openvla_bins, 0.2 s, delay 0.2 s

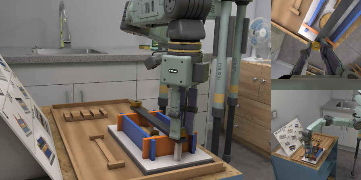R 90 76 570, -2 98 22, 57 -17 80, 27. Base. Camera 1095, 2 -97 -22

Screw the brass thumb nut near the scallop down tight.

128 128 128 128 127 128 90 128 128 128
